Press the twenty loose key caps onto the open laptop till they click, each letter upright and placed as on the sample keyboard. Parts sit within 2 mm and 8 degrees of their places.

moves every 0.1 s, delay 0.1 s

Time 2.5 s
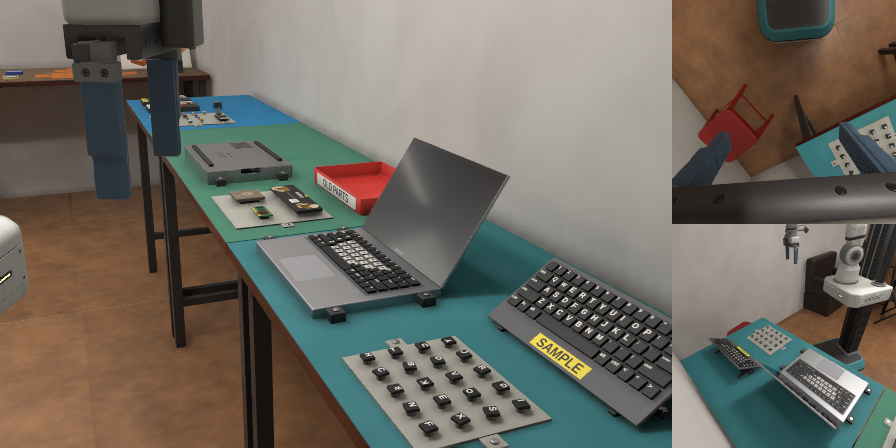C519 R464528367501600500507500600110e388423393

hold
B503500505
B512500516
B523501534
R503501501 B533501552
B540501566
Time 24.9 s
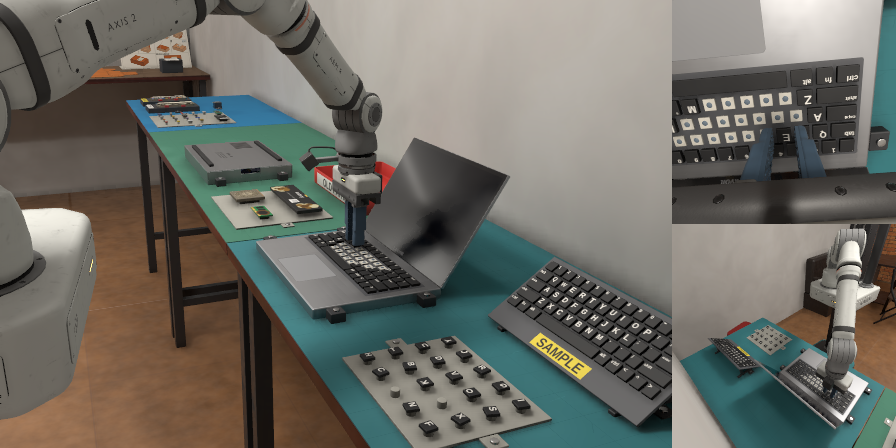C519 R511604538500600500465500594021e465492477

hold
R500499500500500500495
hold
R500499500500500500497
hold
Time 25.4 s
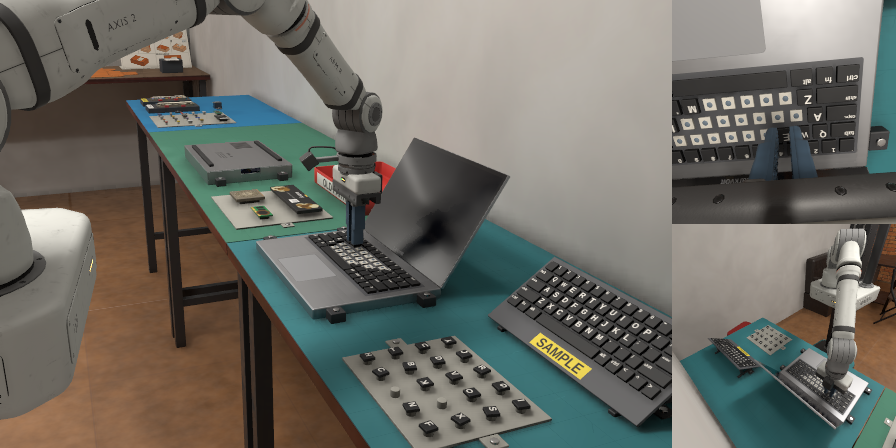C519 R511604538500600500465500594007e465492477

R500500500500500500497
hold
hold
hold
R500503500
R501506500
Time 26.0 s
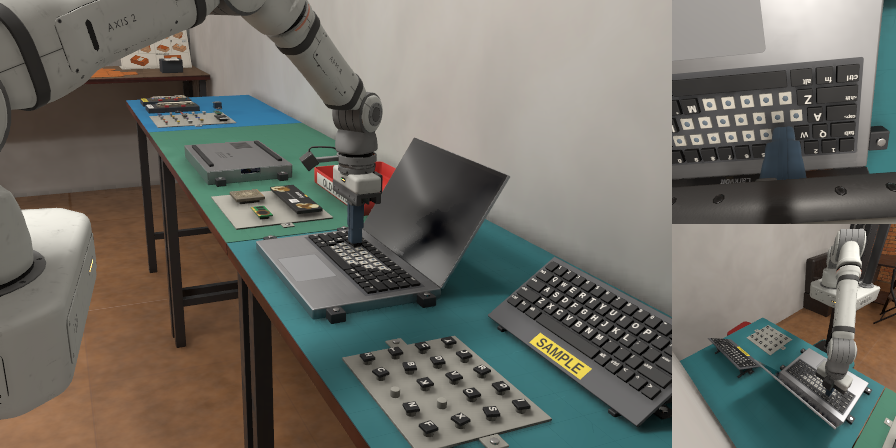C519 R511604538500600500465500594000e465492477

R501508500
R501510500
hold
hold
R502500497500500500526
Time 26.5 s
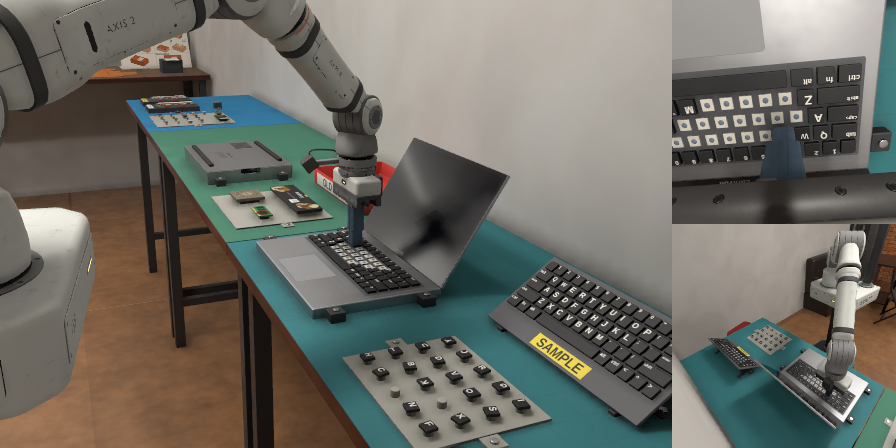C519 R511605538500600500465500594000e465494477

R503491492
R507485480500499500500
R510482468500498500500
R514489457500497500500
R518495450500497500500
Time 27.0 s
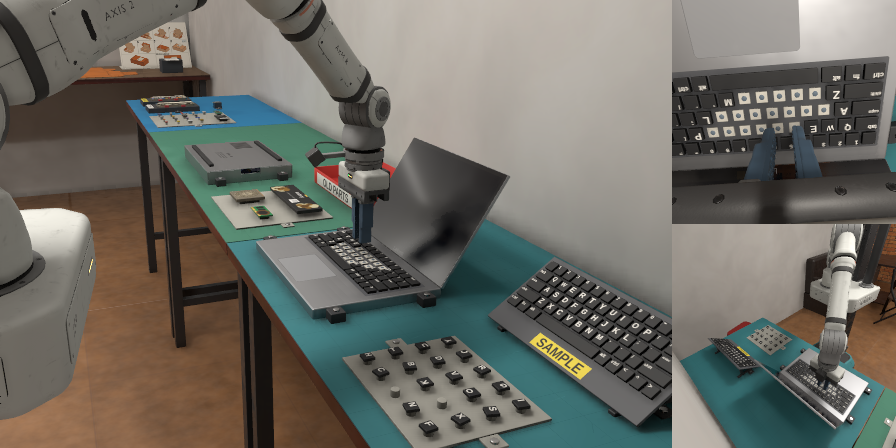C519 R513601531500600500464500593017e466486473

R519499446499497500500
R518499446499497500500
R518500446500497500500
R519499446500497500500
R519500446500497500500
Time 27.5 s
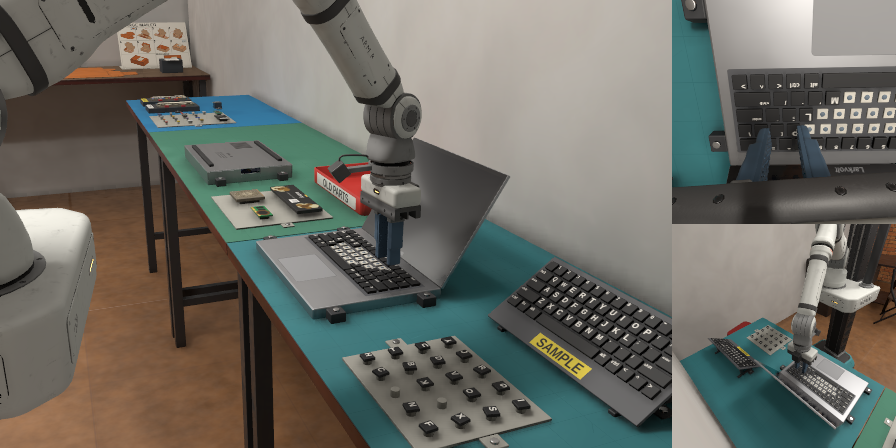C519 R523600501500600500458500591026e473475459

R519499447499497500500
R518500446499497500500
R518499446500497500500
R518500446500497500500
R519500447500497500500
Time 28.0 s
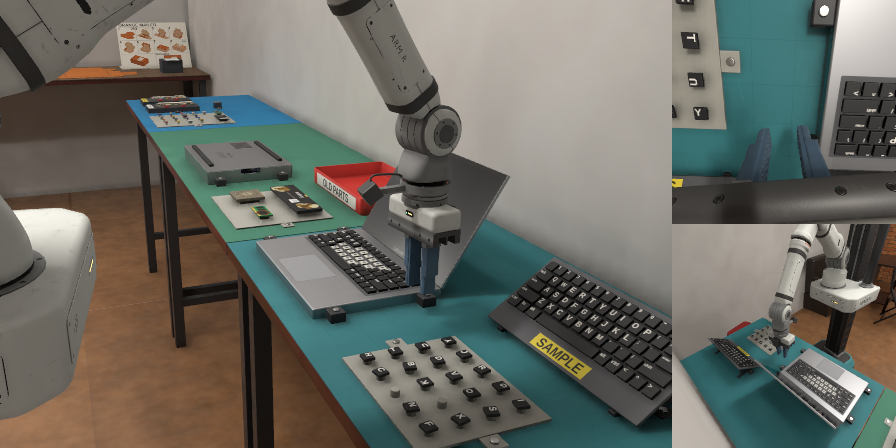C519 R533599473500600501453500589026e480470444

R519500447499497500500
R519500446499498500500
R518501446500497500500
R517504448500497500500
R515510456
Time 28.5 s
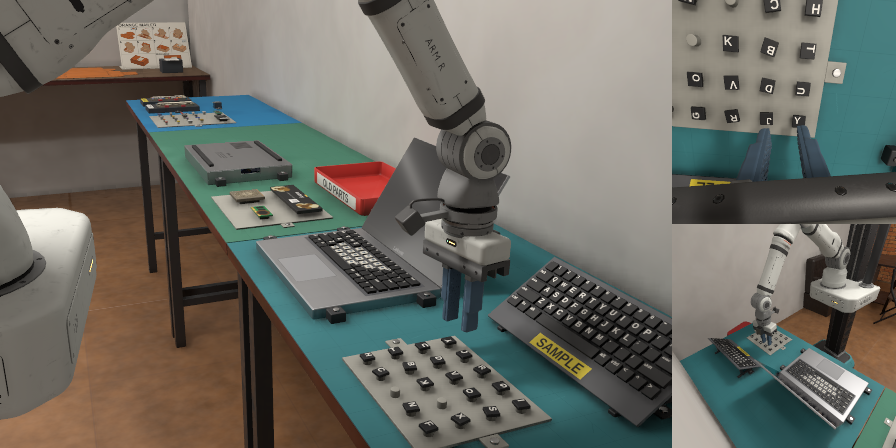C519 R541600448500600500449500586026e486468428

R512515466499498500500
R507517480
R503515491
R501510498
R500506500
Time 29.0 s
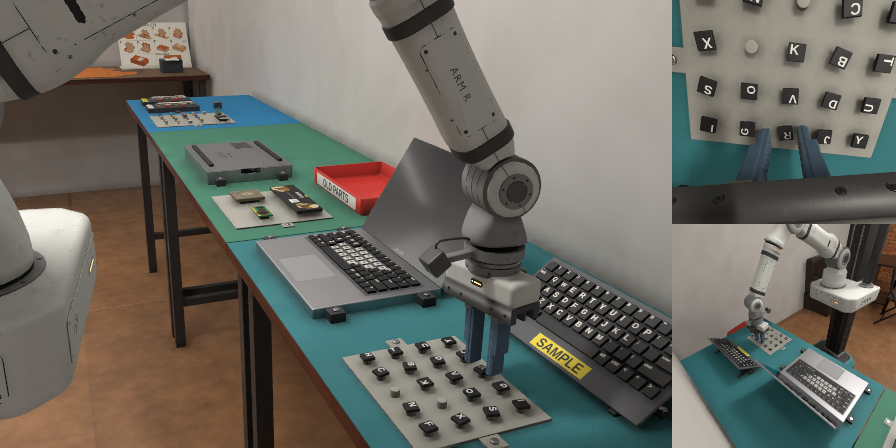C519 R546607432500600500447500585026e492473420

hold
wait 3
R500500500500500500495
hold
hold
hold
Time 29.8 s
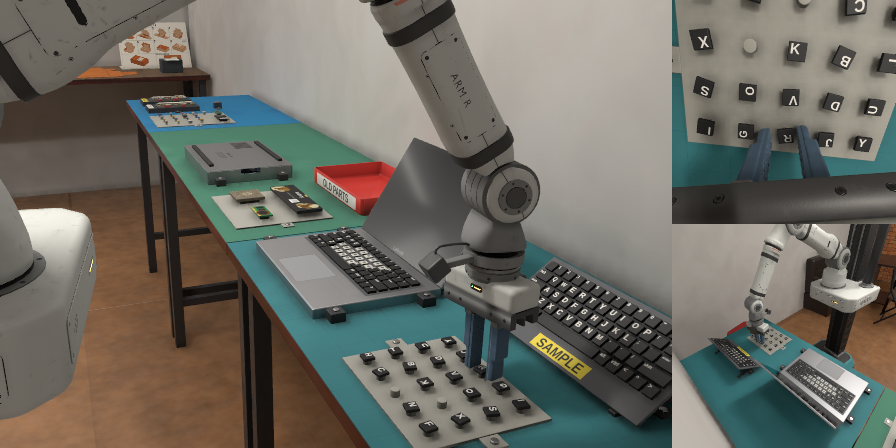C519 R546608432500600500447500585021e492475420

R499500500500500500495
hold
R500500500500500500495
hold
R500499500
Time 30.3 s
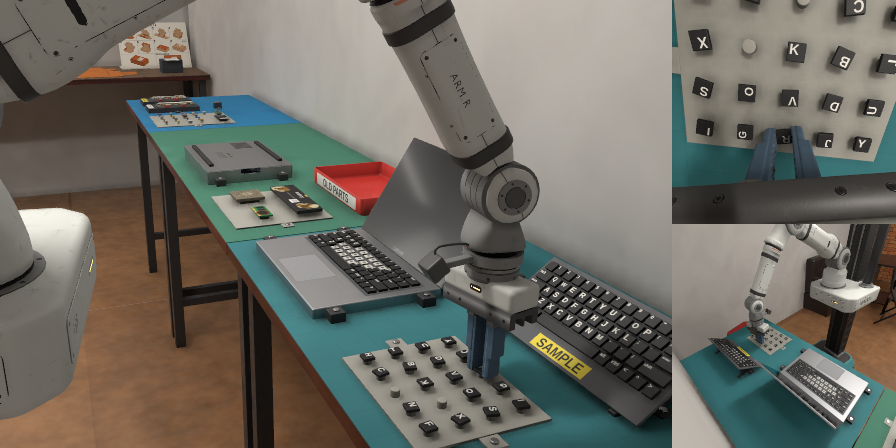C519 R546608433500600500447500585015e492475420

R500496500
R500493500
R498490504500501500500
R496489510
R494490518500502500500
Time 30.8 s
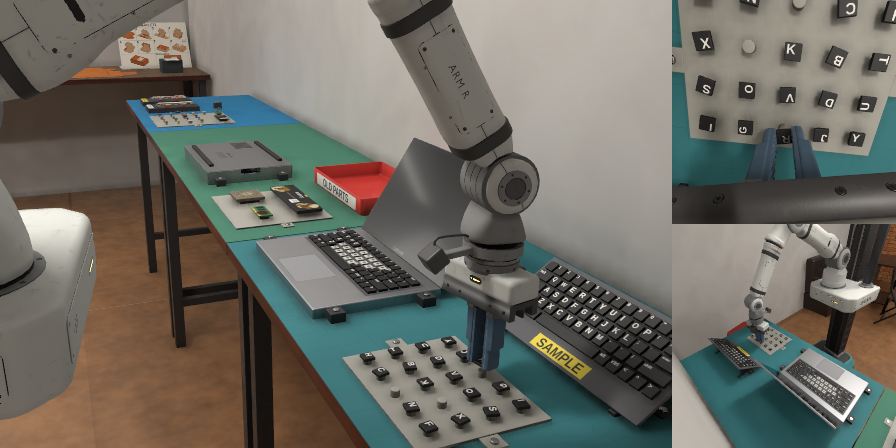C519 R546605434500600500448500585015e491473420

R492491524500502500500
R489493532500503500500
R486495538
R484498545500502500500
R482499550500502500500
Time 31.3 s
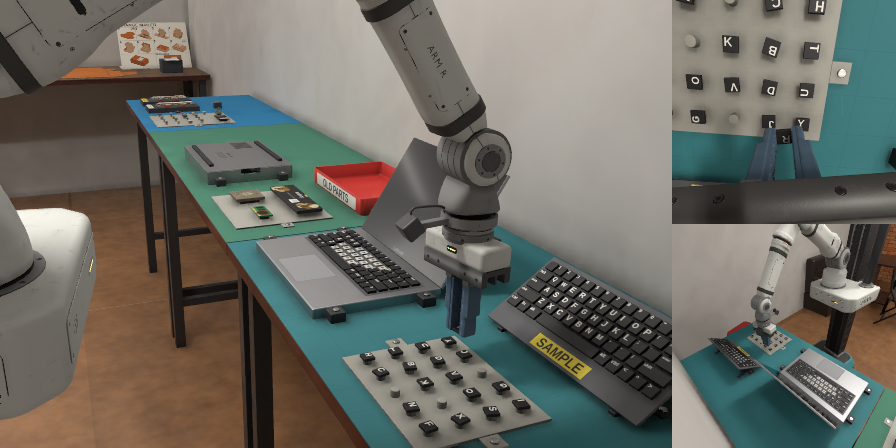C519 R540602449500600499451501587015e487470428

R481500553501503500500
R482500553501503500500
R482500553
R482500553500502500500
R481500553500503500500
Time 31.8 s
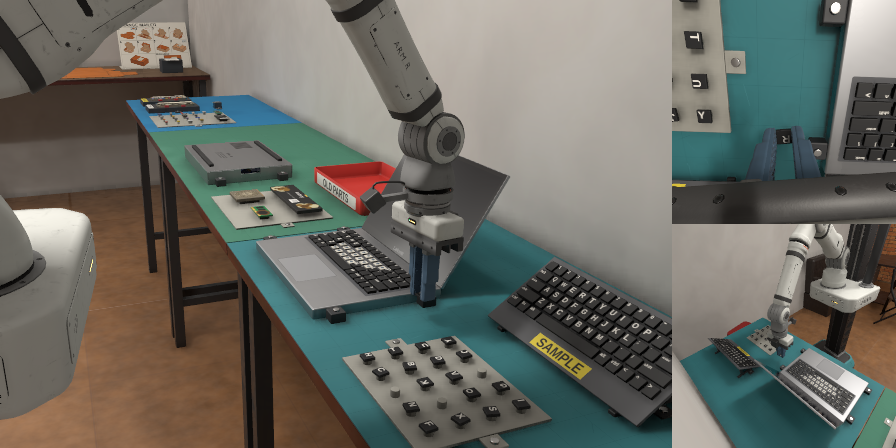C519 R532602477500600500454500589015e481471444

R482500552500503500500
R482500552501502500500
R482500552501502500500
R481499553500502500500
R482500552500503500500
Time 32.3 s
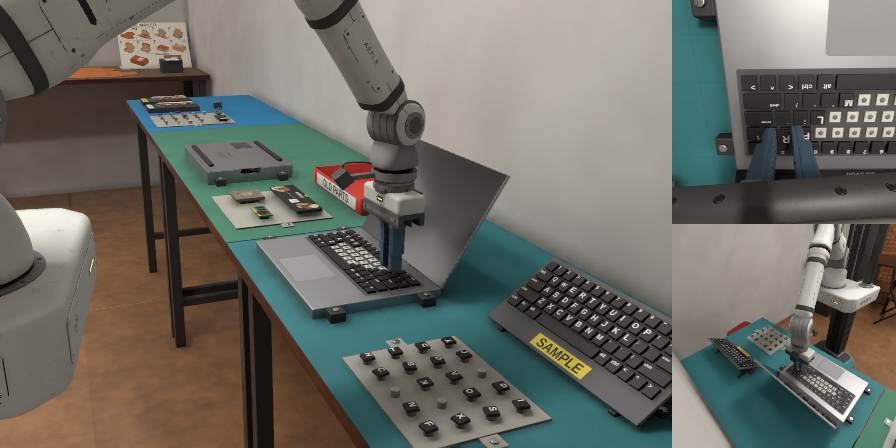C519 R522602504500600500459500591015e474476459

R484500548
R485500543501502500500
R487500536501503500500
R489501530
R492503523500502500500
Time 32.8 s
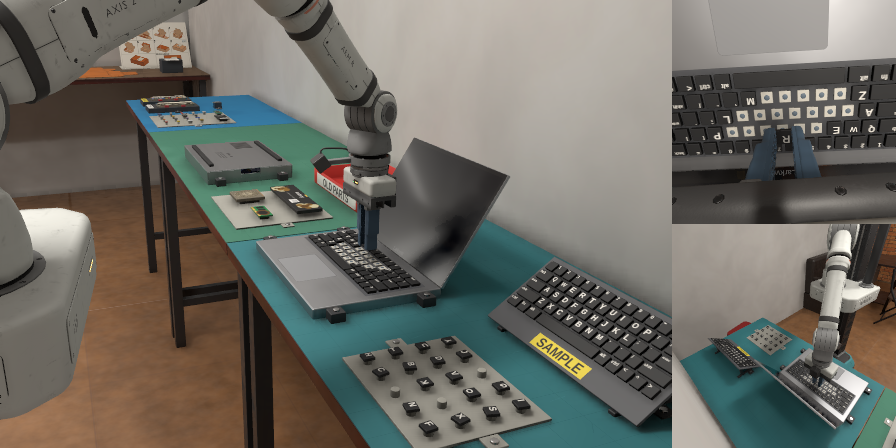C519 R515602526500600500463500593015e468484471

R494504517500502500500
R496505511
R498505507
R500505503
R500504501
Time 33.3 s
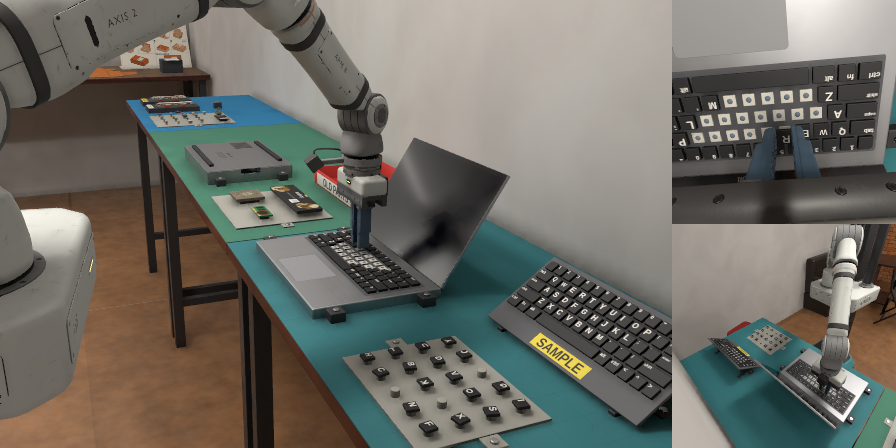C519 R513604534500600500465500594015e466490475

R500503499
hold
hold
hold
R499500500500501500510
R499500500500501500506
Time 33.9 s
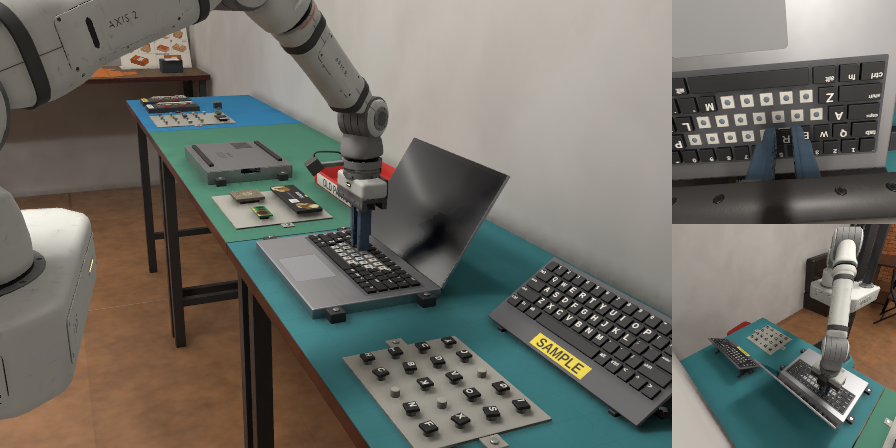C519 R513605534500600500465500594015e467491475

R500500500500500500500
R500500500
hold
hold
hold
hold
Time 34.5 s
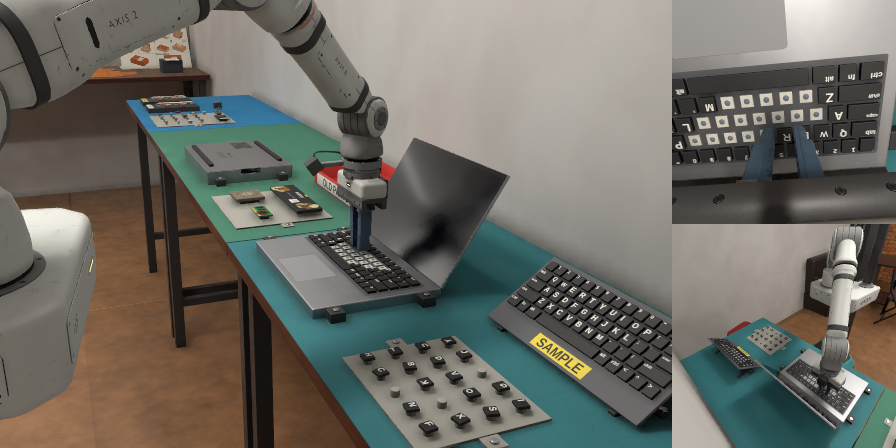C519 R513605533500600500465500594021e467491475

R500499500
R500497500
R500496500
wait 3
R500499500500500500495
hold
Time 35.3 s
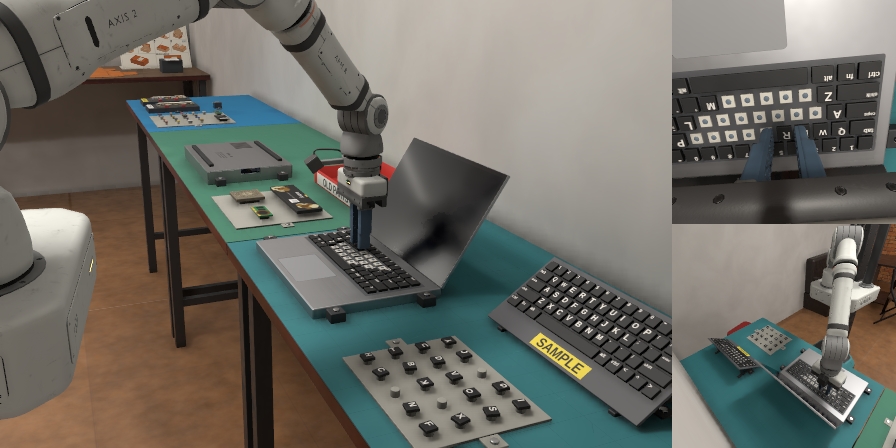C519 R513604534500600500465500594021e466490475

hold
R500500500500500500495
hold
R499500500500500500497
hold
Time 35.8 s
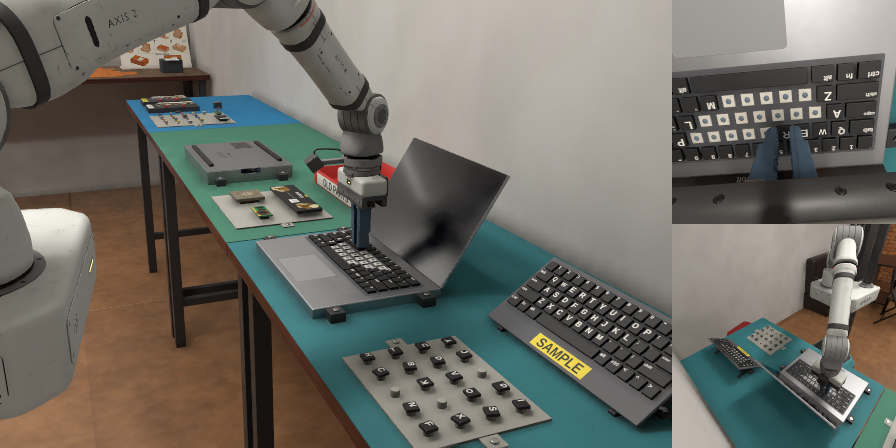C519 R513604534500600500465500594011e466490475

R500500500500500500497
hold
hold
R500501499
R499504500
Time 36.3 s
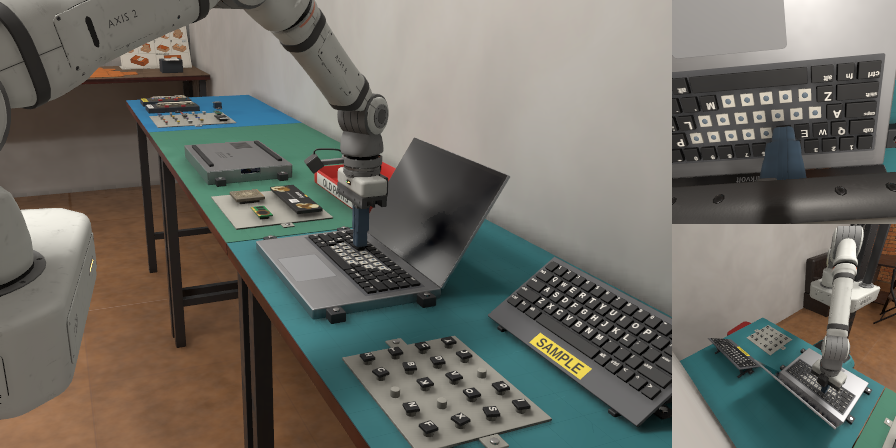C519 R513604534500600500465500594000e466490475

R500507500
R500509500
R500509500
hold
R500509500
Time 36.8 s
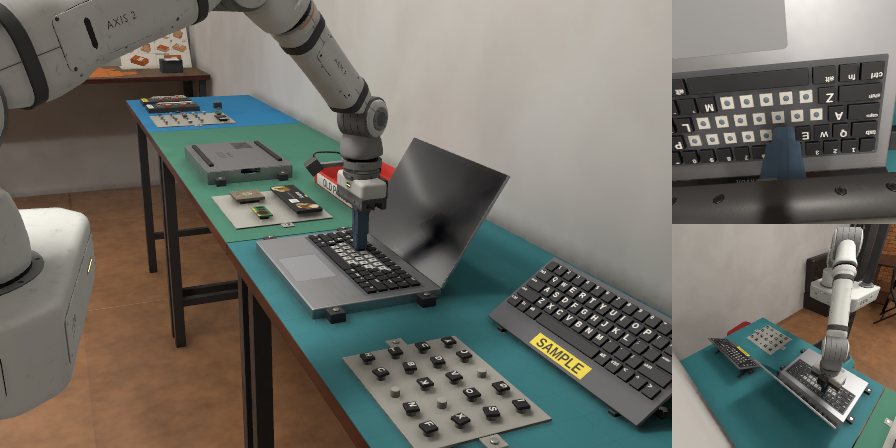C519 R513605533500600500465500594000e467491475

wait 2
R500500497500498500526
R501491492500496500500
R502485479500490500500
R503482466500483500500
R504489454500477500500
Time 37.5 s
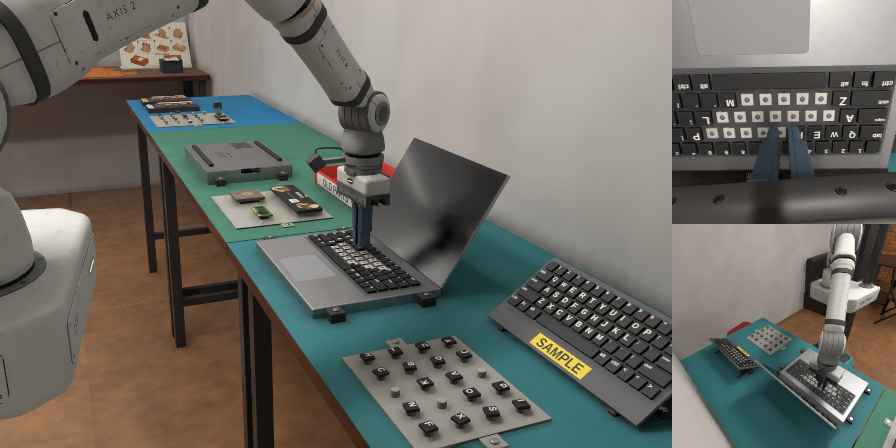C519 R513602528500600500456500590013e467486473

R505495447500474500500
R505498442499472501500
R506498441499472501500
R506499442500472500500
R506500442500471500500
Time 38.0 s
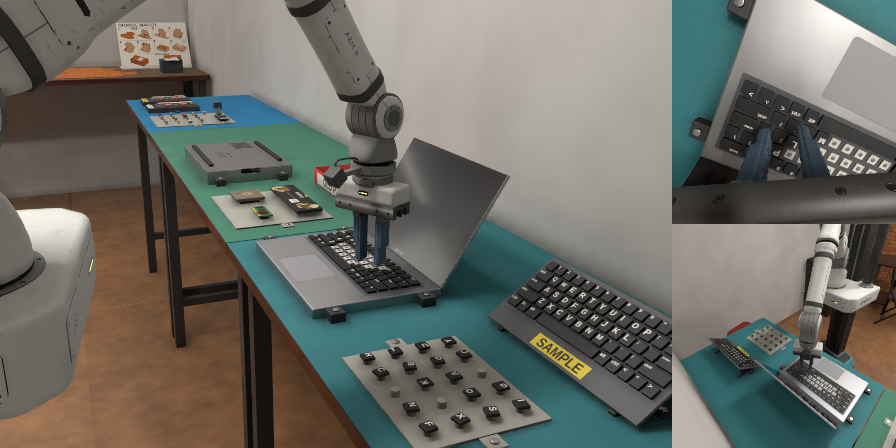C519 R516599500500600500420500560026e470472460

R505500442500471500500
R505500442499472500500
R506500443499472500500
R506500442500471500500
R506501442500471500500
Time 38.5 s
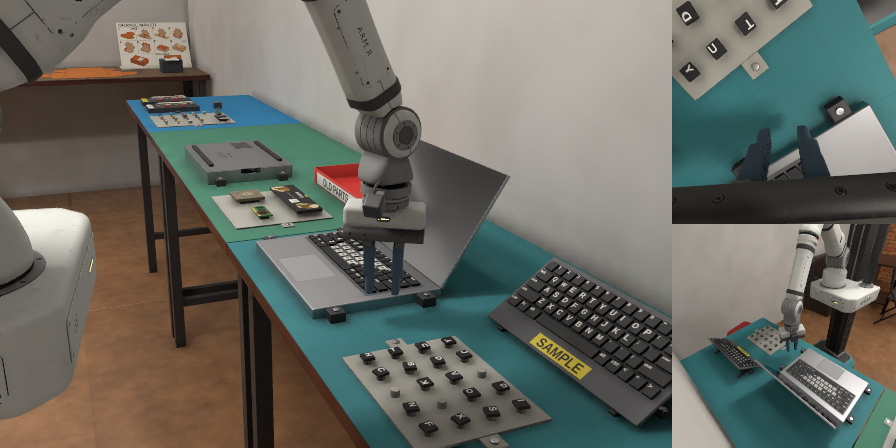C519 R518600470500600500401500513026e475463445

R505504444500472500500
R504510453499475500500
R503515464499479500500
R502517479499485500500
R501515491500491500500
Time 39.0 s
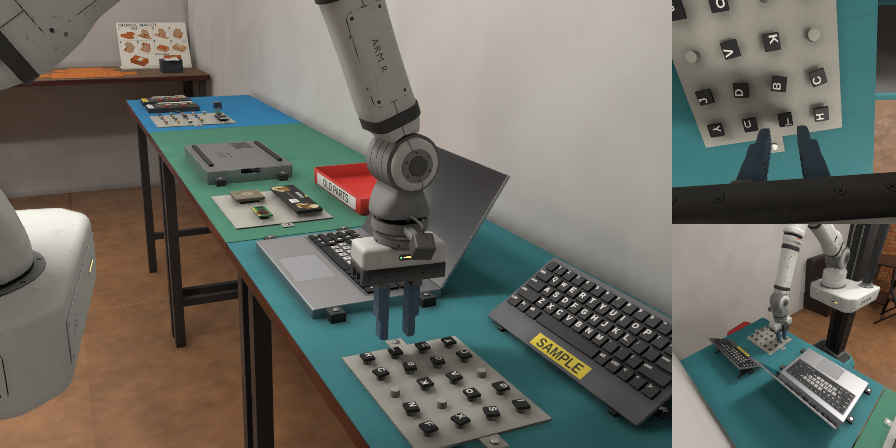C519 R520604446500600500405500470026e480462431

R500511498
R500506500
R500502500
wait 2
R500500500500500500495
hold
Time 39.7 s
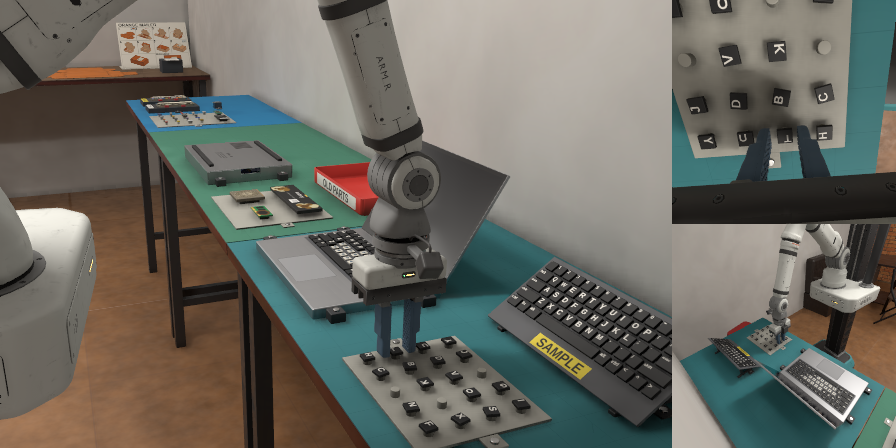C519 R520608445500600500406500465026e483465430

hold
R500500500500500500495
hold
R500500500500500500495
hold
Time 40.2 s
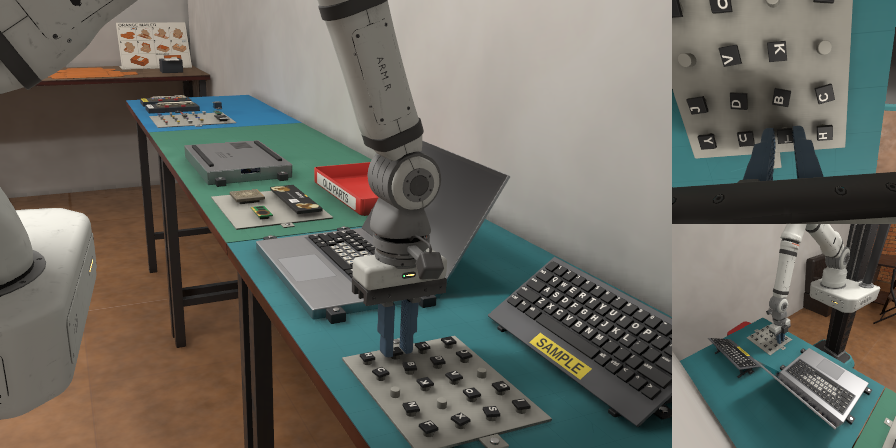C519 R520608445500600500406500465018e483465430

R500499500500500500495
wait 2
R500498500500501500500
R500495500500503500500
R500492503500507500500
R499490508500512500500
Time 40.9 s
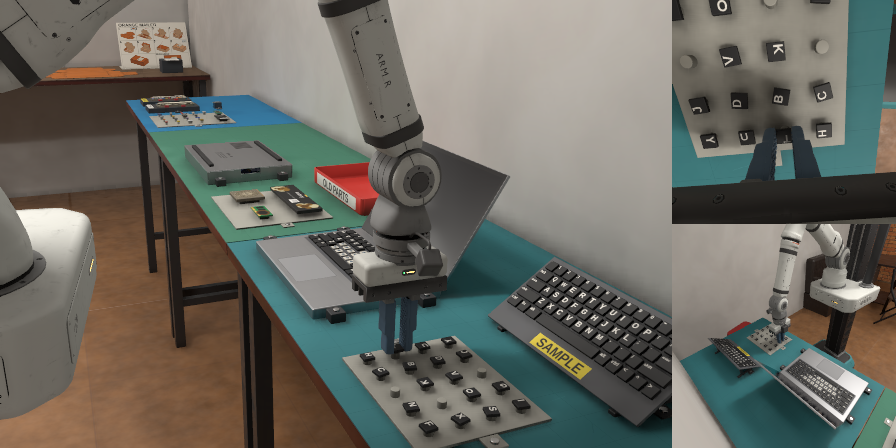C519 R520607445500600500405500468015e483465430

R498489515500516500500
R498490522500519500500
R497492530500521500500
R497495538500522500500
R496497545500522500500
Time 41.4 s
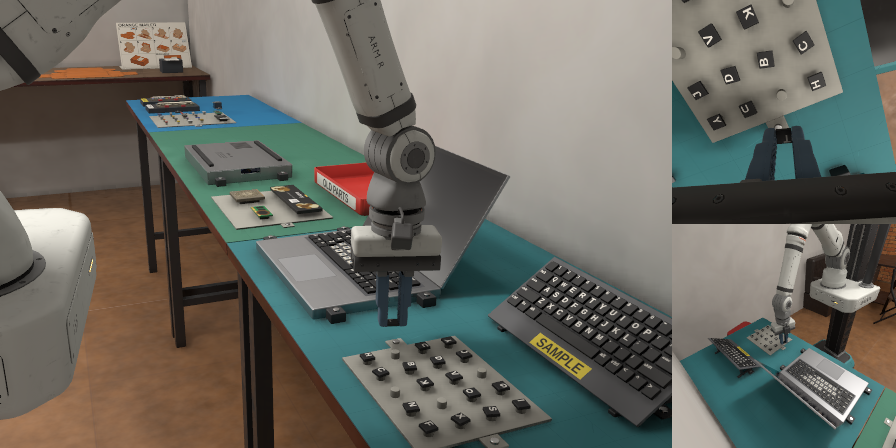C519 R519602456500600500400500499015e479462434

R496499551500522500500
R495500555500522500500
R495500557500522500500
R495500557500522500500
R496499556501522500500
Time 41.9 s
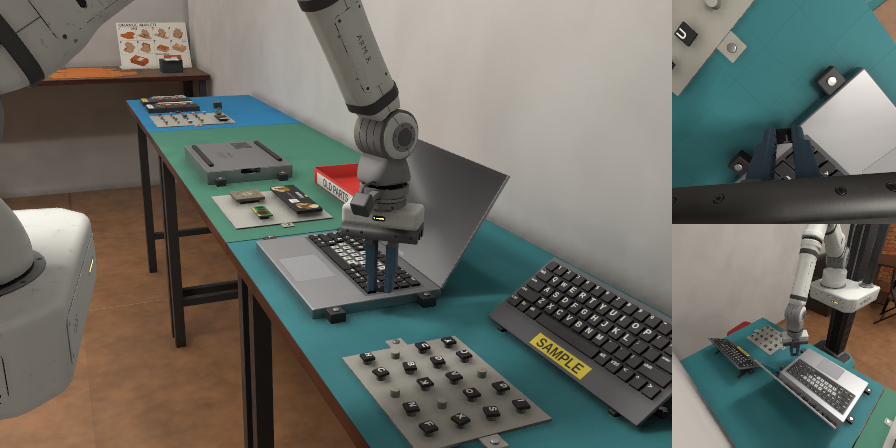C519 R518602483500600499407500538015e475467449

R496500556501523499500
R495500556500523499500
R495500554500522500500
R496500549501522500500
R497500543501522500500
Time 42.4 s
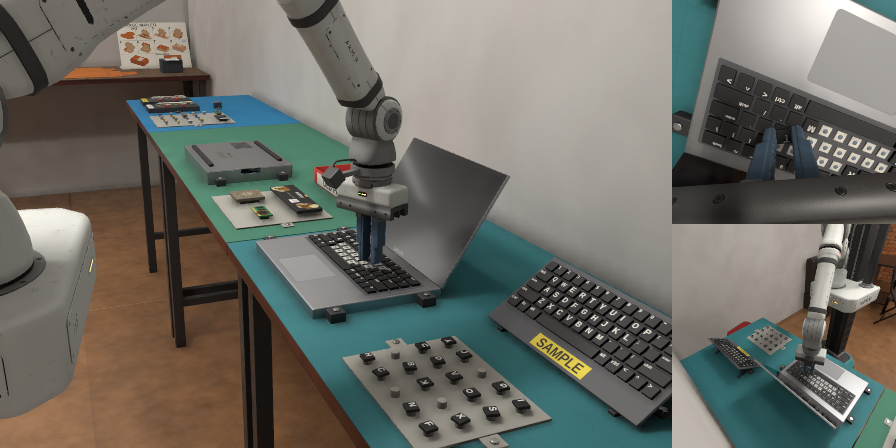C519 R516602511500600499429500571015e470476463

R497501536500522500500
R497502529500521500500
R498503522501518499500
R499504515501514499500
R499506509500509500500
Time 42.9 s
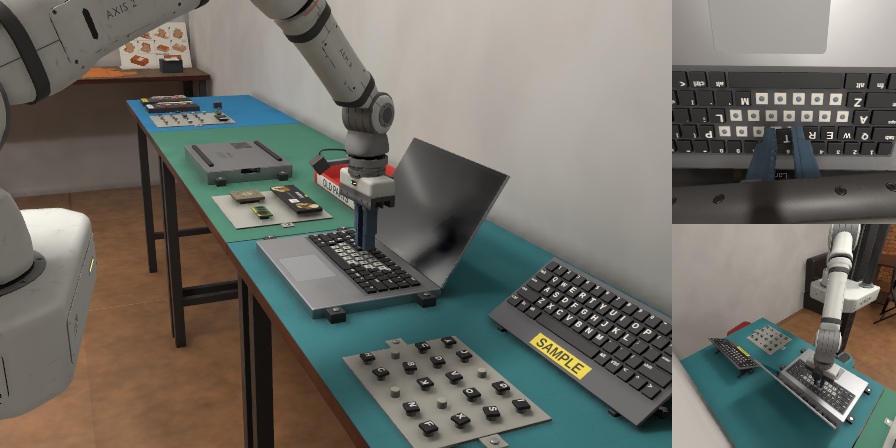C519 R514603527500600500459500591015e468485471

R500506505500505500500
R500505502
R500503500
R500501500500500500500
hold
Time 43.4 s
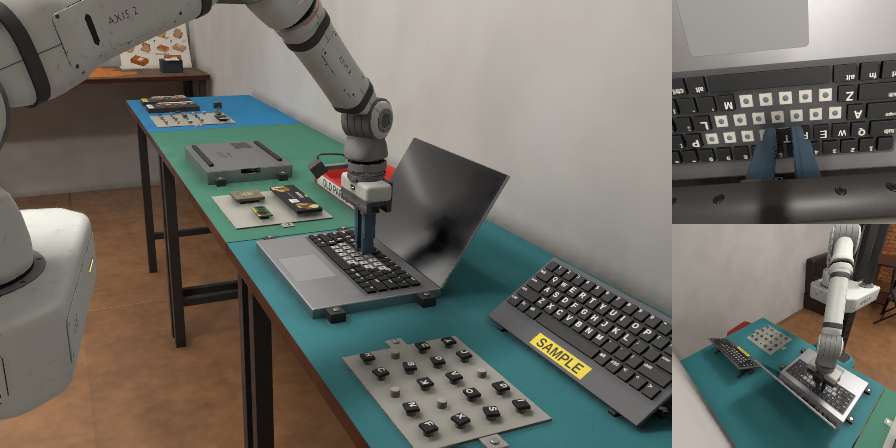C519 R514605529500600500465500594015e468489473

hold
R500500500500500500510
R500500500500500500506
hold
hold
R500499500
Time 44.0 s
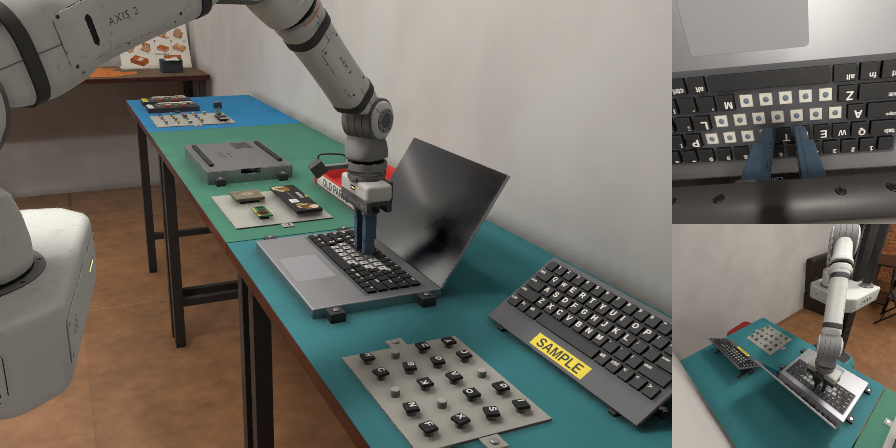C519 R514605529500600500465500594021e468489473

R500497500
R500496500
R499497499
hold
hold
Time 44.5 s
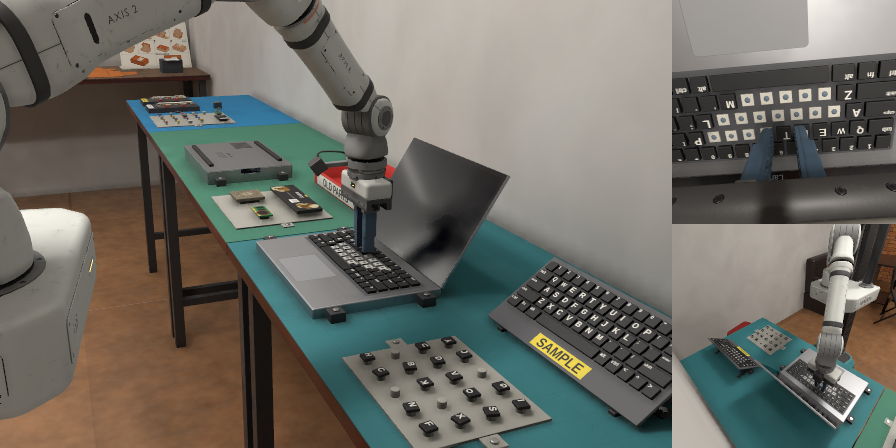C519 R514604529500600500465500594021e468488473

R500500500
R500500500500500500495
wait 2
R500500500500500500495
hold
R500500500500500500497
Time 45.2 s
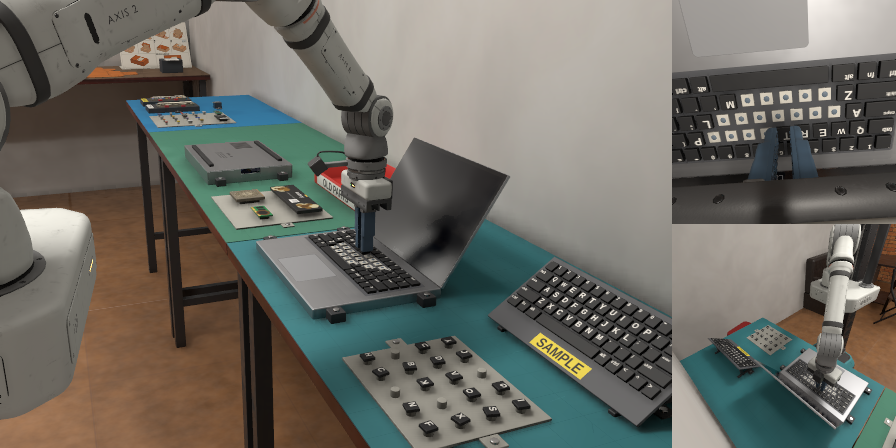C519 R514604529500600500465500594012e468488473

hold
R500499500500500500497
hold
hold
R500502500
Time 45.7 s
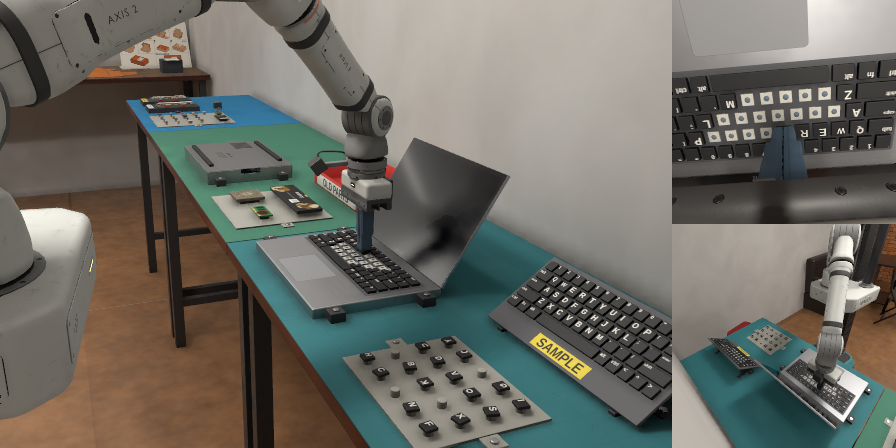C519 R514604529500600500465500594000e468488473

R500505500
R500507500
R500508500
R500509500
R500510500
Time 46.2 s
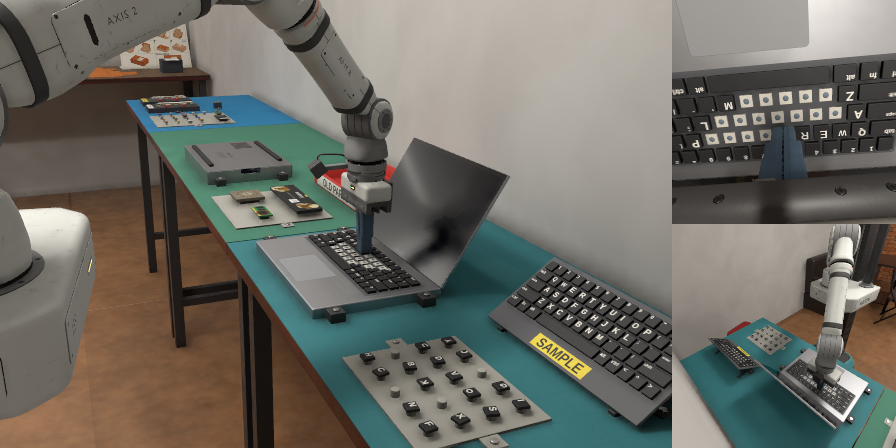C519 R514605529500600500465500594000e468489473

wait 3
R501500497500499500526
R502491492500496500500
R507485479500490500500
R510483468500483500500
R514489459500477500500
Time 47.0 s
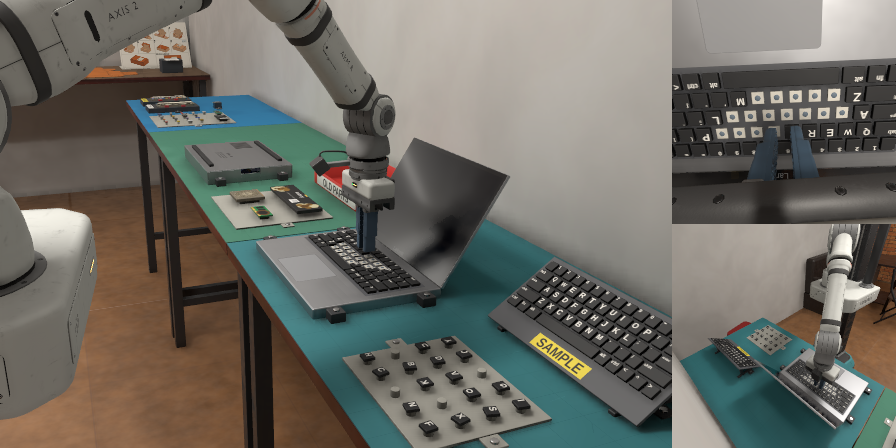C519 R516602526500600500459500591017e468485471

R515495454500474500500
R516498451500472501500
R516499450499472501500
R516500451499472500500
R516500451500471500500
